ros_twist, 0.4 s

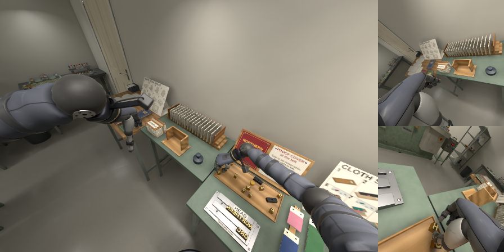R 531 -239 911, 0 0 -100, 23 97 0, 14, tips 15 26 124, 15 67 126, 7 44 74, -10 40 66, -21 39 59. L 458 144 1320, 0 0 -100, -100 0 0, 96, tips 15 12 123, 21 -106 124, 4 -106 125, -13 -107 122, -28 -104 102. Base. Camera 135 -8 1617, 76 -7 -65, -10 -100 0

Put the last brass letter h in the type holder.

right_twist: {linear: {x: 0.002, y: 0.006, z: -0.033}, angular: {x: 0.00, y: 0.00, z: -0.02}}
right_gripper: {position: 0.014}
right_thumb: {thumb_x: 0.000, thumb_y: 0.000, thumb_z: 0.000}
right_index: {index_x: 0.000, index_y: 0.000, index_z: 0.000}
right_middle: {middle_x: 0.000, middle_y: 0.000, middle_z: 0.000}
right_ring: {ring_x: 0.000, ring_y: 0.000, ring_z: 0.000}
right_little: {little_x: 0.000, little_y: 0.000, little_z: 0.000}
left_twist: {linear: {x: 0.000, y: 0.000, z: 0.000}, angular: {x: 0.00, y: 0.00, z: 0.00}}
left_gripper: {position: 0.096}
left_thumb: {thumb_x: 0.000, thumb_y: 0.000, thumb_z: 0.000}
left_index: {index_x: 0.000, index_y: 0.000, index_z: 0.000}
left_middle: {middle_x: 0.000, middle_y: 0.000, middle_z: 0.000}
left_ring: {ring_x: 0.000, ring_y: 0.000, ring_z: 0.000}
left_little: {little_x: 0.000, little_y: 0.000, little_z: 0.000}
cmd_vel: {linear: {x: 0.000, y: 0.000}, angular: {z: 0.000}}
